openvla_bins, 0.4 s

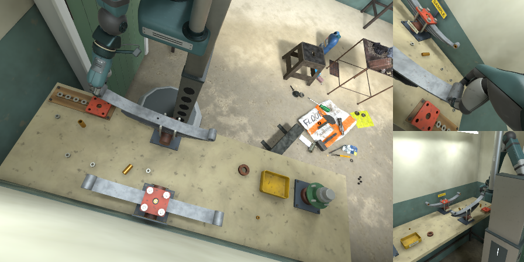R -334 -145 687, -39 29 87, -29 86 -42, 11, tips 15 28 122, 16 64 123, 7 45 63. Base. Camera 866, 21 -36 -91

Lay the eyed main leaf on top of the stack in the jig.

140 138 141 127 133 125 0 128 128 128 128 128 128 128 128 128 128 128 128
